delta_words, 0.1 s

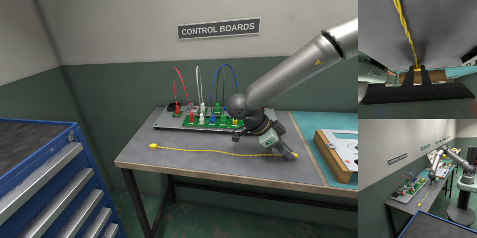R 307 413 450, 68 71 -18, 25 0 97, 17. Base. Camera 438, -5 49 87, 100 10 0

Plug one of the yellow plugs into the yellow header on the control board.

R left 2 up 21 away 1 close 17 B500500500
